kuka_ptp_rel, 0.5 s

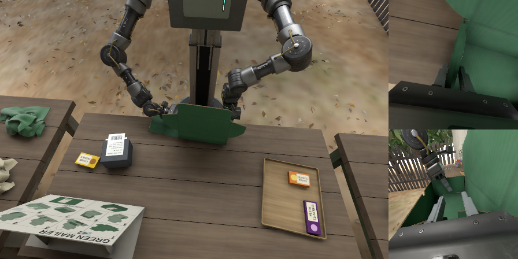R joints 46 31 -91 76 6 36 -137, 520 -33 881, 17 98 -7, 98 -16 12, 41. L joints 80 18 -119 100 -56 -37 -15, 527 147 835, 40 1 -92, -4 -100 -2, 26. Torso joints 814. Base. Camera 1091 24 1690, -54 -4 -84, -9 100 1

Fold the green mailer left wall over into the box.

R: GRIP(41.3)
L: PTP_REL {A1 0.12, A2 0.73, A3 -0.07, A4 0.10, A5 0.31, A6 0.50, A7 -0.71}
L: GRIP(0.3)
